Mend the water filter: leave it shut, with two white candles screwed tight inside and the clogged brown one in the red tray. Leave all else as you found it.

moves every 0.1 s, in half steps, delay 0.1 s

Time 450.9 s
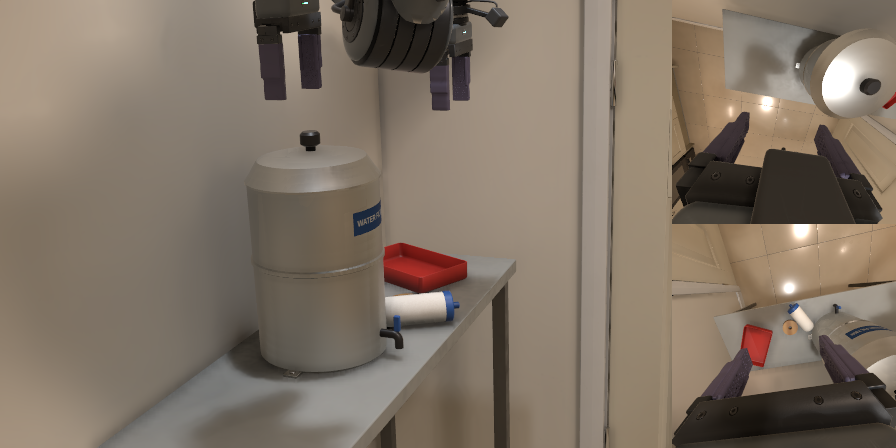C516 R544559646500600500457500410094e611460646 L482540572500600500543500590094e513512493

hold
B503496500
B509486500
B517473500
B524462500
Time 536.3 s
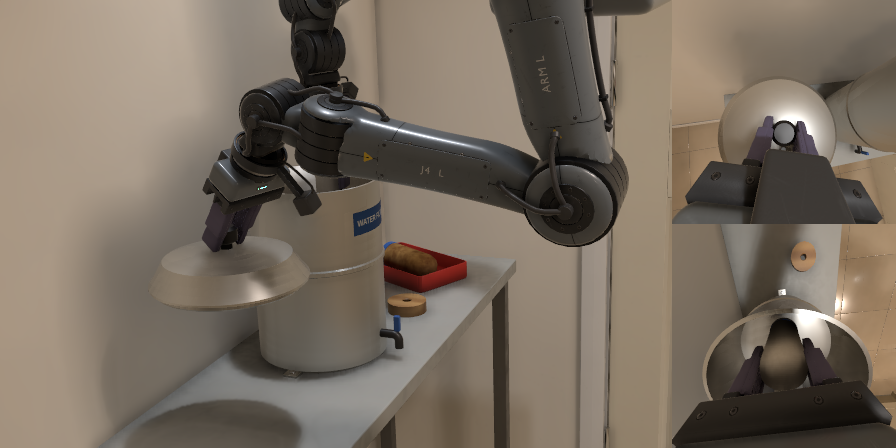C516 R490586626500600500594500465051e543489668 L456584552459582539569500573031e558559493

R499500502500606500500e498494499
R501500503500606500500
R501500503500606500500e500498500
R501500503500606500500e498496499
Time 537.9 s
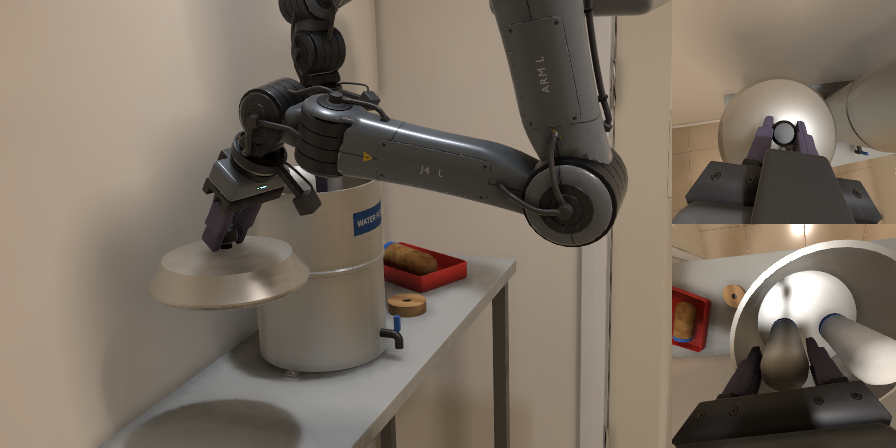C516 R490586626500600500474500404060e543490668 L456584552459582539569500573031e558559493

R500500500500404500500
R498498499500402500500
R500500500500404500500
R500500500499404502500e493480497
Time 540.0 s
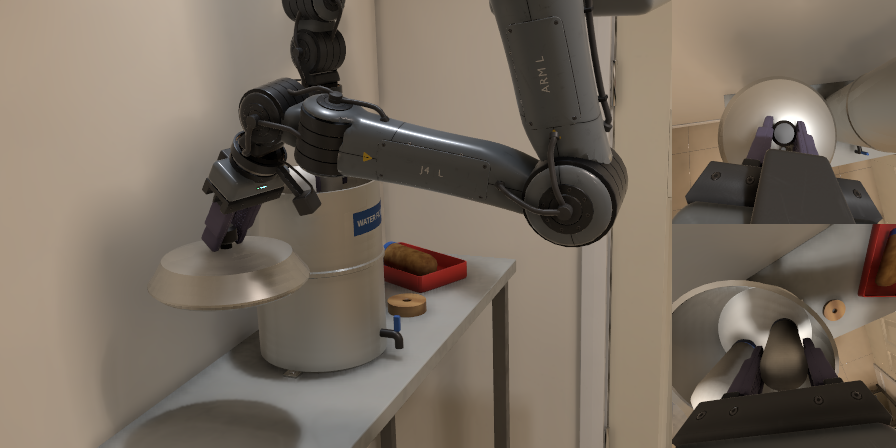C516 R490586626500600500568500573052e537474665 L456584552459582539569500573031e558559493

R499500502500500500490
R499500502500500500490
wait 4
R499500502500536500500
R499500502500574500500
R499500502500586500500
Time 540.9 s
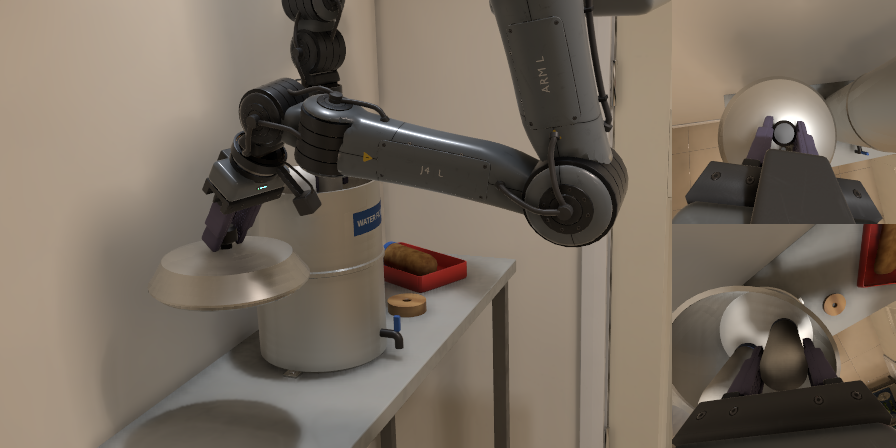C516 R490586626500600500581500559052e538475665 L456584552459582539569500573031e558559493

R499500502500586500500e507516505
R499500502500586500500
R499500502500586500500
R499500502500586500500
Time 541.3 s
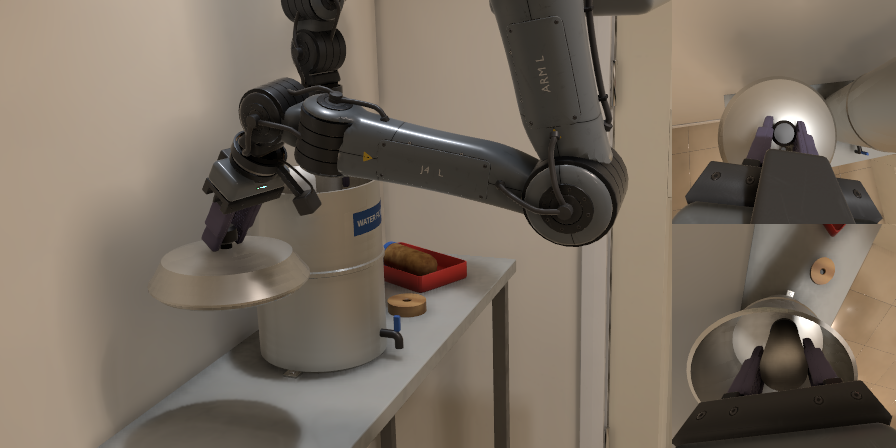C516 R490586626500600500600500497052e540480667 L456584552459582539569500573031e558559493

R499500502500586500500e504516502
R499500502500582500500
R499500502500574500500
R499500502500566500500
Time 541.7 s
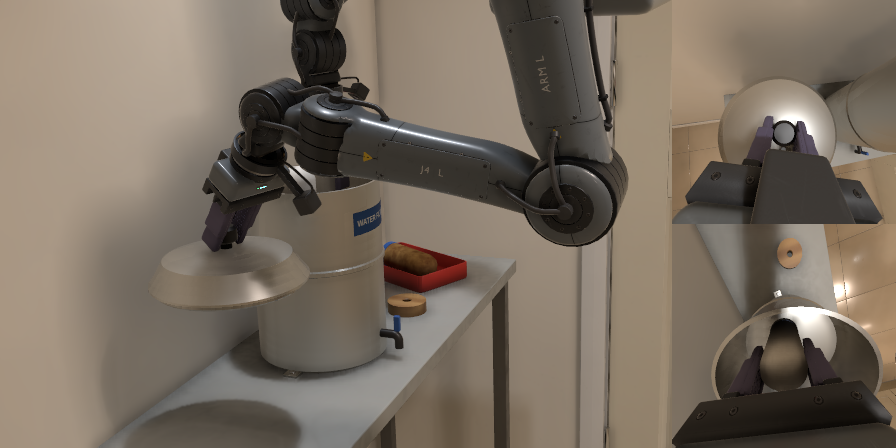C516 R490586626500600500579500438052e541484667 L456584552459582539569500573031e558559493

R499500502500558500500e502506501
R499500502498550499500
R499500502498544499500
R499500502498542499500
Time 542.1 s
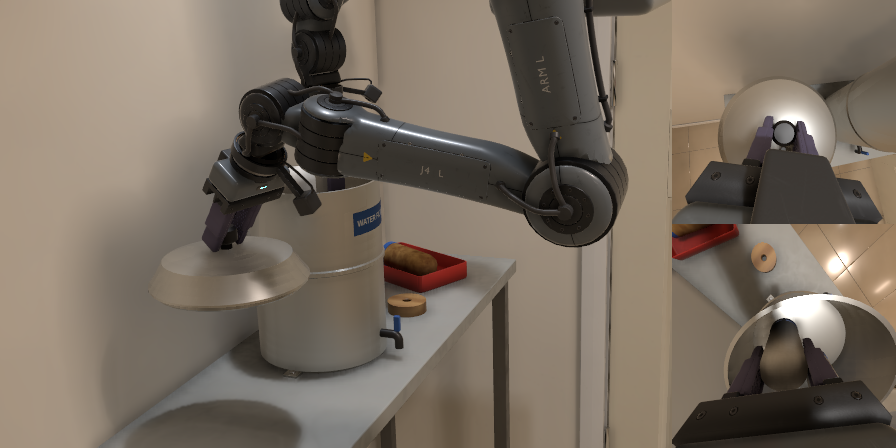C516 R490586626500600500547500412052e542486668 L456584552459582539569500573031e558559493

R499500502500542500500
R499500502500534500500
R499500502500522500500
R499500502500496500500
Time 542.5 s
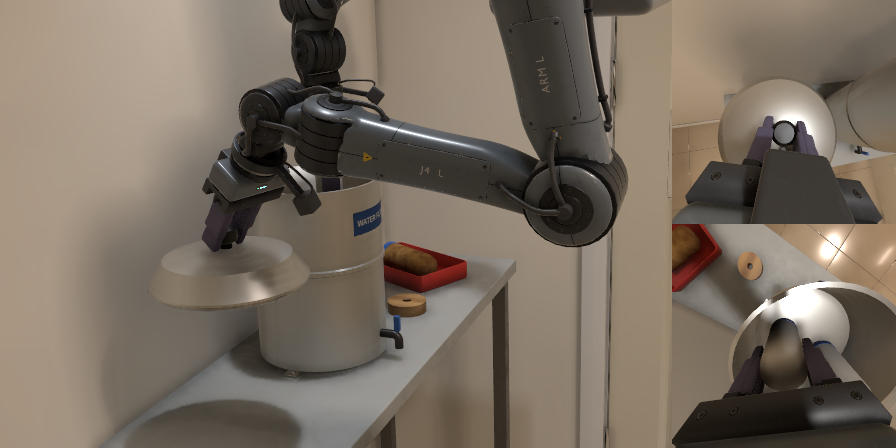C516 R490586626500600500525500403051e543488668 L456584552459582539569500573031e558559493

hold
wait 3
R500500500500498500511 L500498500
R500496500 L502496501
R499484502 L502484505
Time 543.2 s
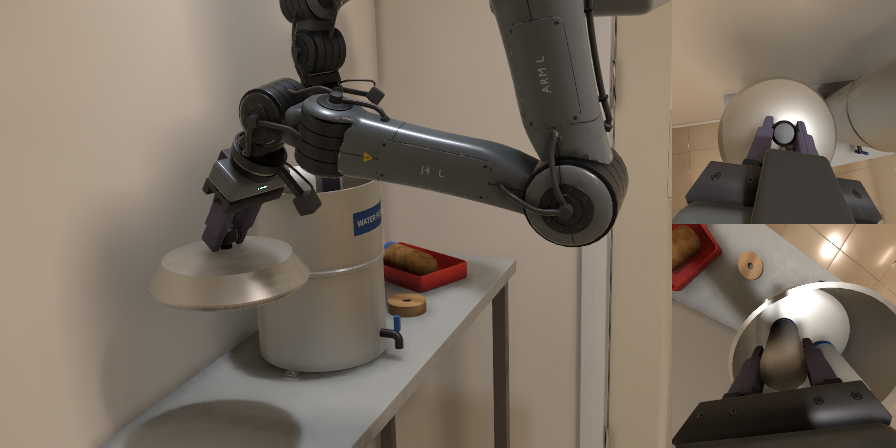C516 R490586626500600500526500404051e543488668 L456584552459582539569500573031e558559493

R499462502 L499468513500502500500
R499438502e498448504 L497444523500506500500
R500422504e500420504 L500428530500508500500e470504535
R513422525e520418513 L499416537500508500500e458510541
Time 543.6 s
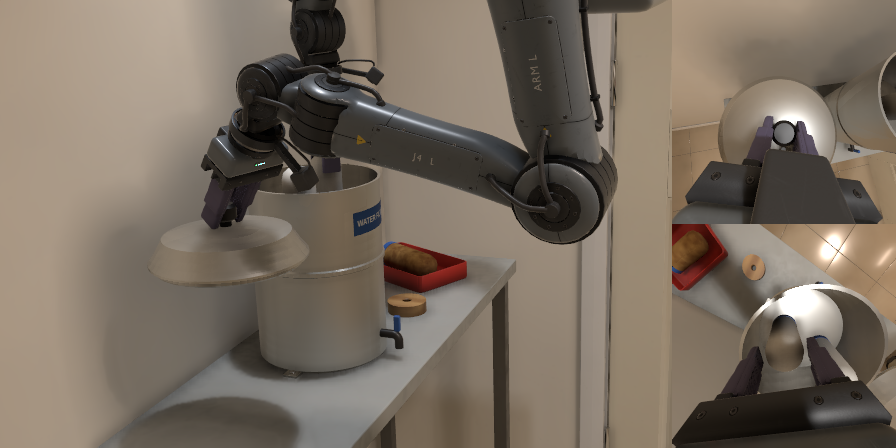C516 R490576626499600500527500404062e543482669 L456575555460582541571500571031e556559495

R530432550e547426523 L499410541500510500500e446510538
R540446572e565444531 L510416557502510501500e436504518
R544464585e577472534 L522434569500510500500
R548472584 L534460576500508500500
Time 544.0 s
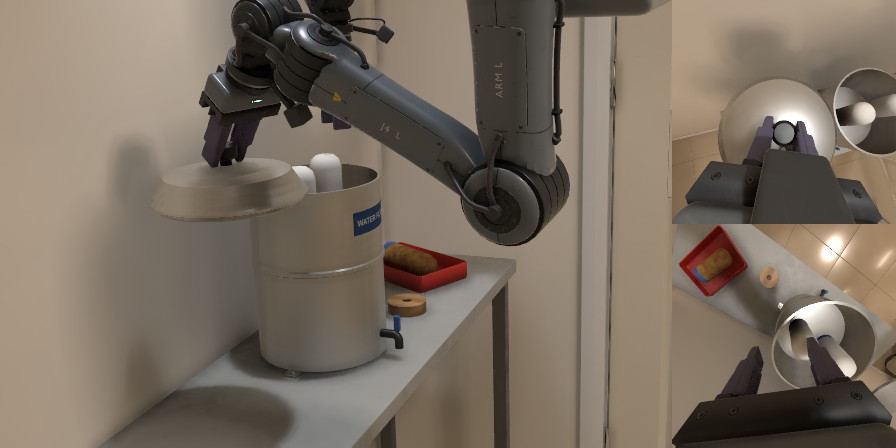C516 R497562639499600500527500404062e552466674 L457557566463582543576500565031e544561501

R549474587 L543480586502506501500
R545476581 L548492591500506500500
R538478569 L548494591500506500500
R526482551 L548492591502506501500
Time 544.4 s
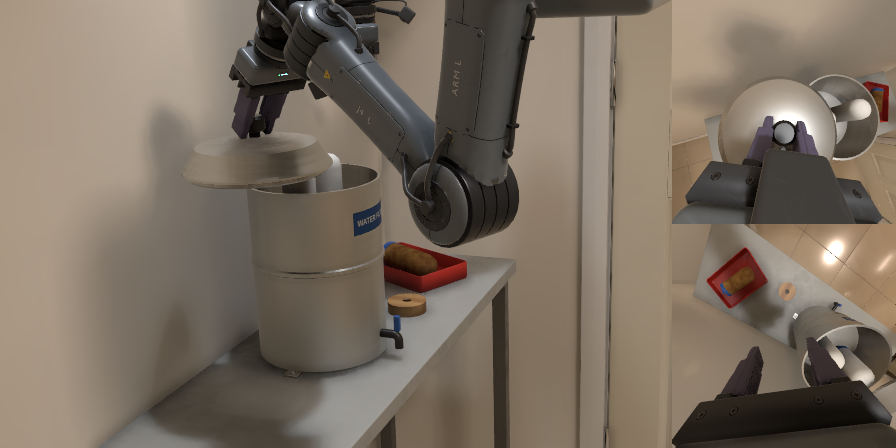C516 R507556657499600499527500404062e571465680 L467553585465582544579500562031e529561500

R518490534 L549492589502506501500
R508496517 L550494591501506498500
L548494591501506498500
L543502582
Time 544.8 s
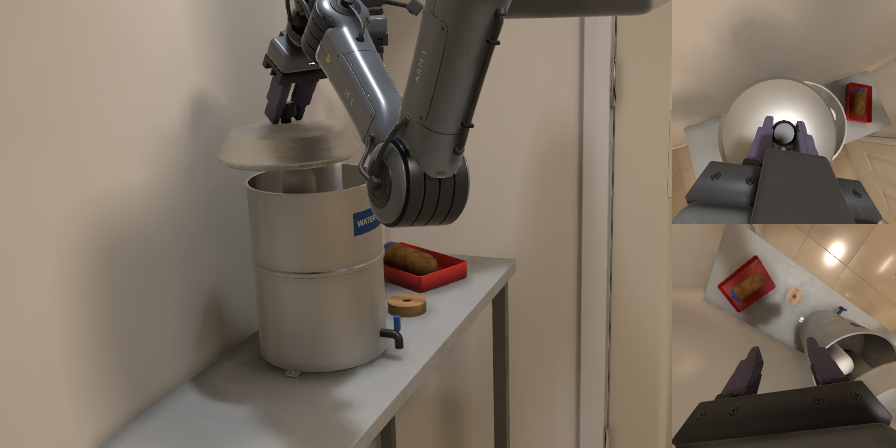C516 R510554663499600500527500404062e578465682 L476552603466582546581500559031e518557506

L537516566502504501500
L524536541
L511550516
L501548503
